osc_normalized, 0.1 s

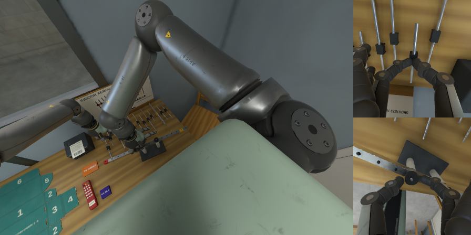R 405 -12 132, 2 -5 -100, 35 -94 6, 29, tips 0 -24 145, 23 102 129, 0 22 146, -23 103 129. L 612 127 63, -1 -6 -100, -1 100 -6, 0, tips 0 9 144, 23 -78 145, 0 -7 147, -23 -78 145. Base. Camera 113 -40 761, 43 -32 -84, -59 -81 0

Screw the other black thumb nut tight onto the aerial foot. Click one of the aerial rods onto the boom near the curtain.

[0.005, 0.003, 0.001, -0.001, 0.001, -0.097, 0.66, 0.000, 0.000, 0.000, 0.000, 0.000, 0.000, 0.000, -0.007, 0.000, 0.000, 0.000, 0.000, 0.000, 0.000, 0.000, 0.000, 0.000, 0.000, 1.00, 0.000, 0.000, 0.000, 0.000, 0.000, 0.000, 0.000, 0.000, 0.000, 0.000, 0.000, 0.000, 0.000, 0.000, 0.000]
